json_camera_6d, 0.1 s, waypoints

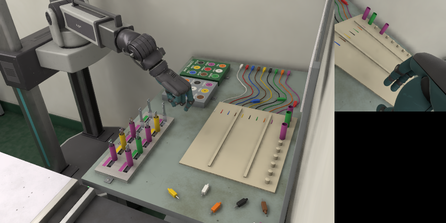R 45 -23 1055, 8 80 59, 89 21 -41, 33, tips 15 23 122, 24 71 123, 6 71 123, -8 31 75, -18 31 68. Base. Camera 1517, -7 -82 -57
{"arm": {"position": [0.045, -0.023, 1.055], "rotation": [0.452, -0.560, 0.694, 0.888, 0.212, -0.408], "gripper": 0.033, "thumb": [0.015, 0.023, 0.122], "index": [0.024, 0.071, 0.123], "middle": [0.006, 0.071, 0.123], "ring": [-0.008, 0.031, 0.075], "little": [-0.018, 0.031, 0.068]}, "base": [0.000, 0.000, 0.000]}

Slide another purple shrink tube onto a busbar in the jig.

{"arm": {"position": [0.096, -0.024, 1.048], "rotation": [0.450, -0.565, 0.692, 0.888, 0.203, -0.411], "gripper": 0.031, "thumb": [0.014, 0.023, 0.122], "index": [0.024, 0.071, 0.123], "middle": [0.006, 0.070, 0.123], "ring": [-0.009, 0.032, 0.077], "little": [-0.018, 0.031, 0.068]}, "base": [0.000, 0.000, 0.000]}
